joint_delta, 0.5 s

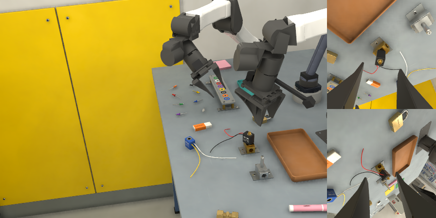R joints 35 49 40 90 45 -41, 358 32 975, -40 58 -71, -85 5 52, 45. L joints 9 -9 109 71 77 -53, 300 260 987, 13 -24 -96, 89 46 0, 55. Camera 773 1131 1607, -17 -84 -51, -97 25 -8

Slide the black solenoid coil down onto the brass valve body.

R499497506500500498500 L497496500504499496500
